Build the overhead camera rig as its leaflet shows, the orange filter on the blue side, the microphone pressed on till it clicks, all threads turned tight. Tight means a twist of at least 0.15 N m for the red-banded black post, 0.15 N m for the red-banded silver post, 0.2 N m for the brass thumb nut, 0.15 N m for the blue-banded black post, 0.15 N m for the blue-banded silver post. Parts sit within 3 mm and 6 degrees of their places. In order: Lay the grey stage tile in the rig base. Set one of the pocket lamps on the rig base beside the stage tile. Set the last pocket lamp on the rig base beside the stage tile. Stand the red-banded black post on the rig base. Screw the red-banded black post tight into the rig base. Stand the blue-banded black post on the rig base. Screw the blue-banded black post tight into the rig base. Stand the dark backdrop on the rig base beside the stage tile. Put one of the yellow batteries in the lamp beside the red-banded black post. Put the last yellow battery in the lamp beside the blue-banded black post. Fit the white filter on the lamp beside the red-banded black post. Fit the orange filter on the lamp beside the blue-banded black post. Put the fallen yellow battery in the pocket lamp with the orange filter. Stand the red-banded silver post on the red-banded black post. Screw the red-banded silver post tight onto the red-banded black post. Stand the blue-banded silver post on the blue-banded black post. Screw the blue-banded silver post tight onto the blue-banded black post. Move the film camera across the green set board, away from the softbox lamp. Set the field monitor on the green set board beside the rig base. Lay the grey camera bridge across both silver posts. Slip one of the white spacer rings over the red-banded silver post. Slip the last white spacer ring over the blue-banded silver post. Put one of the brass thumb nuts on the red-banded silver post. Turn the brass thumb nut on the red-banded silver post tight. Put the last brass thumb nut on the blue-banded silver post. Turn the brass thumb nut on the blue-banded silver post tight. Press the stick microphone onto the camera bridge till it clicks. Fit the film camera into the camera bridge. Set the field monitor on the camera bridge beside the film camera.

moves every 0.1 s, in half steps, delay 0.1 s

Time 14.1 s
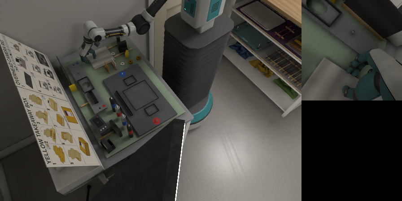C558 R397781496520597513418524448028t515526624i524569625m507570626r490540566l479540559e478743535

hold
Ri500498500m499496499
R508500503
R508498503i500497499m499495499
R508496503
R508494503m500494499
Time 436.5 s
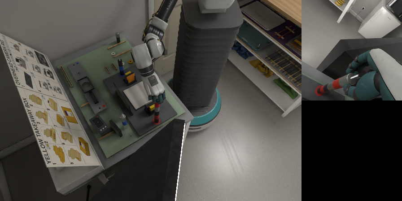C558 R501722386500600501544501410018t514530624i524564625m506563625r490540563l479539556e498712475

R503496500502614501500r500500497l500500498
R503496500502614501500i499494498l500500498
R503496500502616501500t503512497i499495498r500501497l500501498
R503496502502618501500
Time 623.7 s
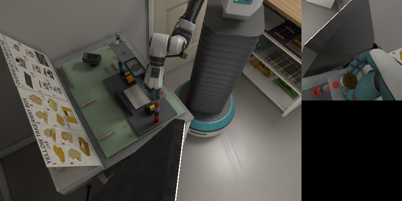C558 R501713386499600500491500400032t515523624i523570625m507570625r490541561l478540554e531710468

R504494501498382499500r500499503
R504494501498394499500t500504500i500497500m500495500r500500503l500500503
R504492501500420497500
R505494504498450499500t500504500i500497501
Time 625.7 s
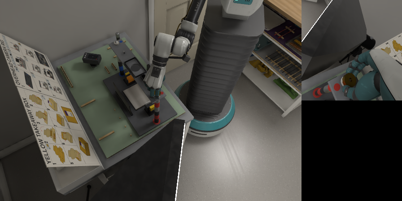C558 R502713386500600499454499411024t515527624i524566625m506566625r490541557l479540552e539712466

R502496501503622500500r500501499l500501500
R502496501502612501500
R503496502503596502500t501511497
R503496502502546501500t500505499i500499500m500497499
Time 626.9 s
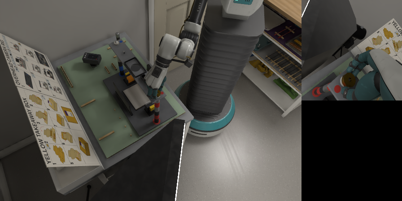C558 R501713386499600500454500411031t516523624i524569625m506570625r490541557l478541551e540711465

R504494501498380499500t499500500r500499502l500499504
R503494502498380499500i500501501r500500502
R503494502500382497500r500500502
R503494502500396497500t500505500i500496500m500495500r500499506l501500504
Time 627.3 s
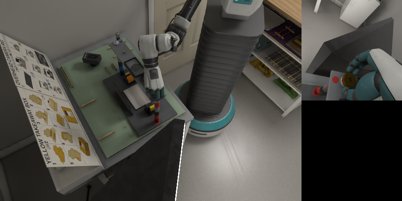C558 R501713386499600500533500406032t515523624i524570625m506571625r490541561l478539556e524704468

R504494501498424499500i500495500r500499505
R505496504498462499500m500495500
R505496504500502500500t500503499i499499499m500500499r500501500
R502498504500542500500t500508498i499498499m500499499r500500497l500500498
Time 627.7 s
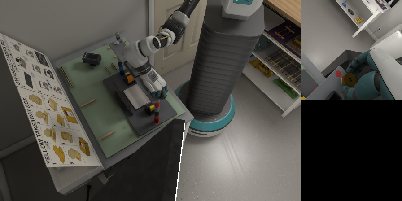C558 R501713386500600500577500437026t516525625i524566626m506566625r490540566l479539559e521692461

R502498501500580500500t500511497i499497499m500497498
R502498501500604500500i500496499r500500497l501500497
R504496501500616500500t501511497i499494499m500494498r500500497l501501497
R504496501500620500500r500500497
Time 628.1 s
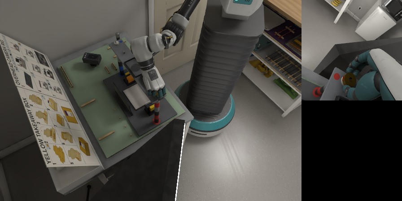C558 R501713386500600500541500409024t515527624i524567625m506567625r490540563l479539557e522702468

R504496498500620500500i499494499r500500497l500500498
R503496500502618501500r500500497l500500498
R502496501502618501500
R502496501502620501500i499496499r500501498l500501498
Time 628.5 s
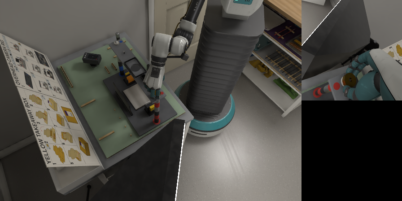C558 R501713386501600500461500408024t515527624i524565625m506567625r491540559l479540554e537711466

R502496501502620501500
R503496502502616501500
R503496502502604501500t502512498r499501499l500501499
R502496501502572501500t501508498i500497499m500497499
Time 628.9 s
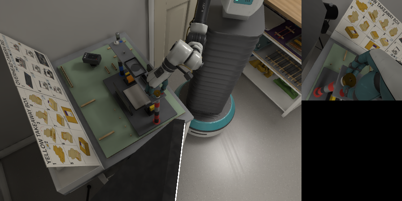C558 R502713386500600499406500465024t514527624i523566625m506567625r491541558l479541552e552707457

R502496501502508501500t500502500i500499500m500499500r500499500l500499500
R503496502500446500500t500498500i500502500m500501500r501499501l500499501
R502496504500404500500t500497500i500503500m500503500
R502496504500388500500
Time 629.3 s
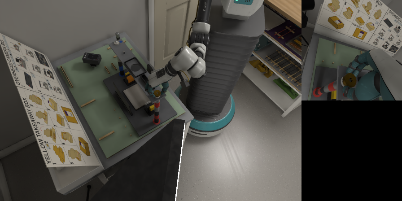C558 R502713386500600500402500479026t515526624i524566625m506567625r490540557l478540552e553705455

R502496501500380500500
R503496500500378500500i500502500r500500502l500500502
R504496501499378502500r499500503l501499502
R504496501498380499500m500501500r499500504l501498503
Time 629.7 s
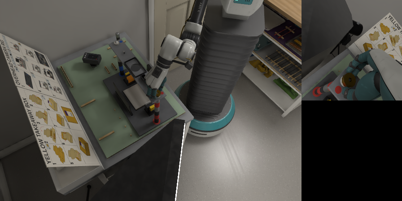C558 R501713386500600501446500416031t514523624i524569625m506570625r491540558l478540553e541711464

R503496502498380499500l501499502
R503494502498380499500t501500500r500500503l500500502
R503494502498382499500l500500502
R504494501500388497500t501504500i500496500m500496500r500500503l500500503
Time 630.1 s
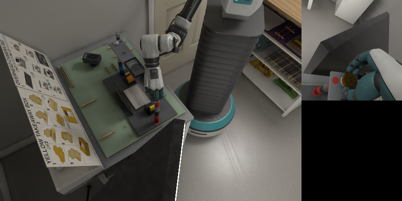C558 R501713386499600500526501403032t514523624i524570625m506571625r490540563l479539556e525705469

R504494501500412497500t500504500
R505494504498442499500t500504500i500496500m500496500r500500502
R505494504498472499500t500502500i500499500m500501500
Rt500506498i499498499m500499499r500500498l500500499
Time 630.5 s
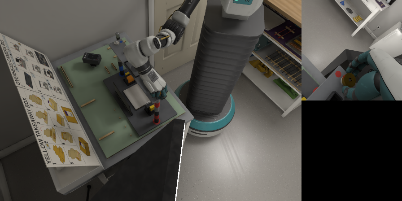C558 R501713386500600500577500436027t516525624i524567625m506567625r490540566l479539559e521692461

Rt500510498i499497499m500497499r500500497l501500497
Rt500510498m500496499r500500497
Rt500510498i500495499m500495499r500500497l501501497
R503496500500508500500t500511497i500494499m500494498r500500497
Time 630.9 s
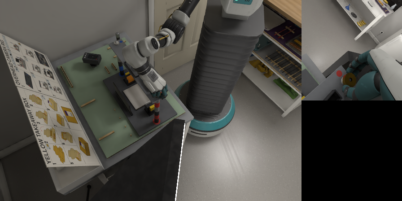C558 R501713386501600500580499440024t516527624i523566625m506567625r490540563l479539557e521691461

R503496500500522500500r500500497l500500498
R502496501500550500500t500512497r500500497l500500498
R503496502502584501500t500513497l500500498
R503498502502608501500r500501498l500501498
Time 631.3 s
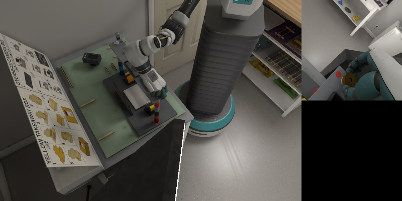C558 R501713386501600500569499428024t516527624i524565625m507566625r490540560l479540554e521695463

R504498501499618502500
R503496500499620502500
R502496501500618500500t501512497r499501498l500501499
R502496501500616500500
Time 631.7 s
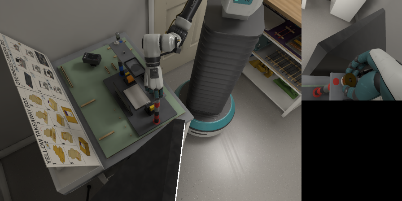C558 R502713386500600500499500400023t515527624i524565625m507567625r491541558l479540552e529709469

R502498501502620501500
R502496501502620501500r500502499
R502496501503620500500
R502496501503616500500
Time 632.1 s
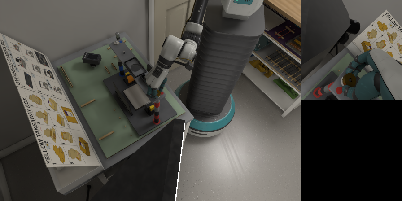C558 R502713386500600499426500432023t515527624i524565625m507567625r490542556l478541551e546711462

R503496502502602501500
R502496504500566503500t501508498i499497499m500496499
R502496504502502501500t500501500i500499500m500499500
R502496504502442501500t500498500i500502500m500502500
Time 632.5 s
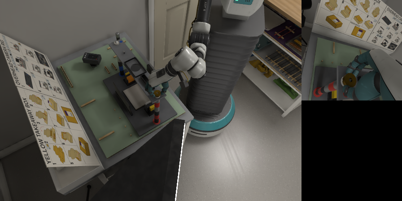C558 R502713386500600499400500493024t515527624i524565625m507567625r490543556l478541551e553703453

R502496504500402500500t500496500i500504500m500504500
R502496504500386500500
R502496501500378500500m500501500
R503496500500378500500i500502500r500498504l500500502
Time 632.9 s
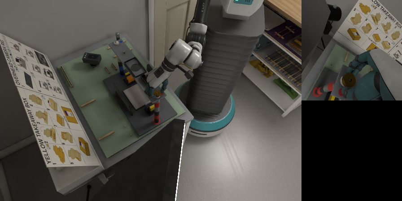C558 R501713386500600500418500443031t516523624i524569625m507570625r490543556l478541551e549710460

R503496500498380499500l500500503
R504496501498380499500m500501500l500499502
R506496502498380499500r500499505l501497504
R505494504498380499500l501498504
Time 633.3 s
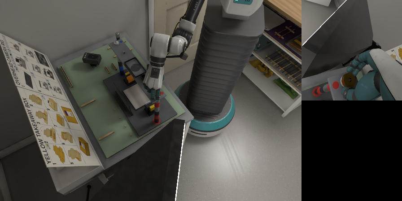C558 R501713386500600501487501401033t516523624i524570625m507570625r490541559l478541554e532710468

R503494502498380499500r500499504l500500502
R503494502498388499500t499505500i500496500m500496500r500500503l500500503
R504494501498414496500
R504496501500450497500t500505500i500496500m500496500
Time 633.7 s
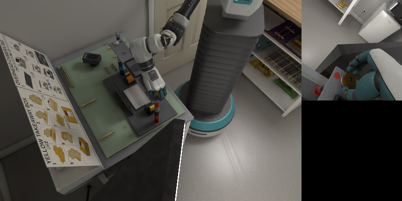C558 R501713386499600500563501422031t515524624i524570625m507570625r490540565l478539558e521697464

R504496501498492499500i499500500m499500500
R503496502499528502500t500507498i499498499m499498499r500500498l501501499
R502498504500570500500t500513497i499496499m500496499r500500497l501500497
R503498502500600500500t501512497r500500497l501500497
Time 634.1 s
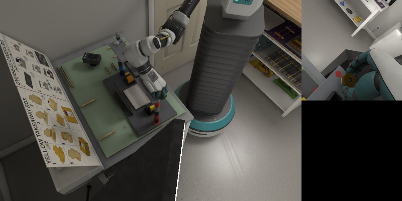C558 R501713386500600500572500431026t515526625i523567625m506567625r490540565l479539559e521694463

R504498501500614500500t501512497i499494499m500494498r500500497l501500497
R506498499500618500500i499493499m500493498r500500497
R504496498500618500500r500500497l500500498
R503496500500620500500r500500497l500500498
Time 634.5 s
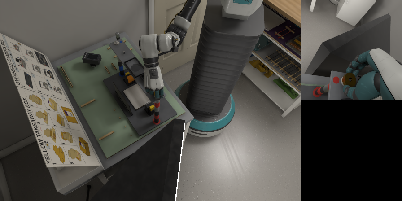C558 R501713386500600500508500400024t514528624i523566625m506567625r490540561l479539555e527708469

R503498500502618501500
R503498502502620501500t502513497r500501498l500501498
R503498502502620501500
R503498502502620501500
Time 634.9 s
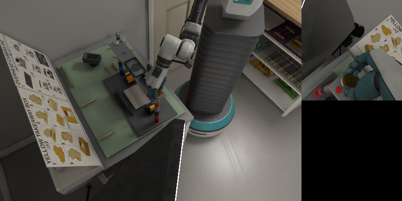C558 R501713386501600499432500427024t514527624i523566625m507567625r490540558l479540553e545711463

R503496500504608501500r499501498l500501499
R504496501504586501500t502511498i500496499m499495499r500501499
R503496502502526501500t501504499i500498499m500498499
R503496502500464500500t500499500i500501500m500501500r500499501l500499501
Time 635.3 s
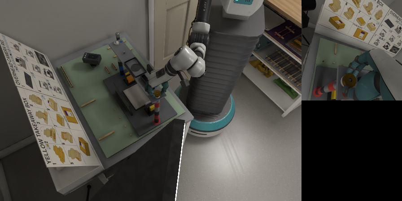C558 R501713386500600500400500491024t514527624i524566625m506567625r490542557l478541552e553703454

R503498502500416500500t500497500i500503500m501503500r500499501
R503496502500392500500t499496500i500504500m500504500
R500496503499380502500
R502496501499378502500t500499500i500502500m500501500r500500502l501500501
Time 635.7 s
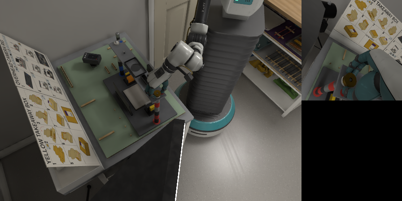C558 R502714386500600500414500449030t514524624i524569625m507570625r490541558l478540552e550709459

R502496501500380500500l501499504
R504496501500382500500r500501504l500499503
R504494501498382499500r500500504
R504494501498378499500t501500500r499500504l500500502
